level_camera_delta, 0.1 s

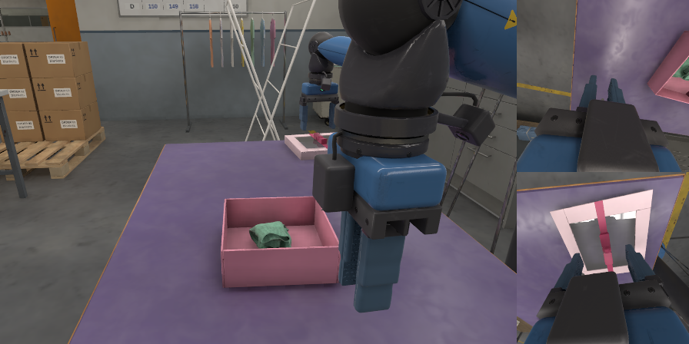R 177 265 1075, 0 100 0, 98 0 20, 80. L 89 203 260, 0 100 0, -16 0 99, 24. Base. Camera 340, 0 36 93, 100 1 0

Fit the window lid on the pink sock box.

R502504499 L500500500 B500500500
